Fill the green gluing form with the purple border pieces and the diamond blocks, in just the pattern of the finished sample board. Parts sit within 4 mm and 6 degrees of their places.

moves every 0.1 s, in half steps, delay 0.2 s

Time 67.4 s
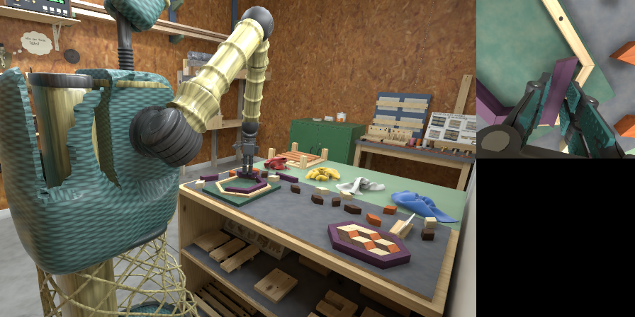C516 R518608576500600500507500600023e515450508

R513510514502522499500e494510514
R511502514500522500500e494506510
R507502510500516500515e495506507
R504500505500508500509e497502504
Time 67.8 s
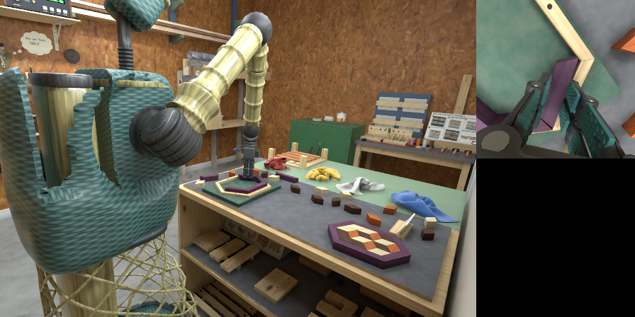C516 R520611578500600500520500598023e514453512

R501500502e499500503
Re498500501
R500498500
R500484500
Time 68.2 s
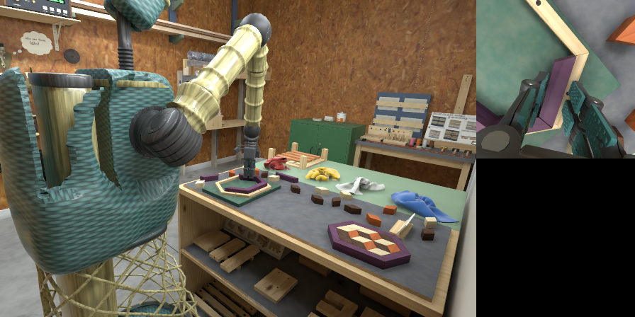C516 R521612579500600500522500598032e514453512

R500472500
R499478498
hold
hold
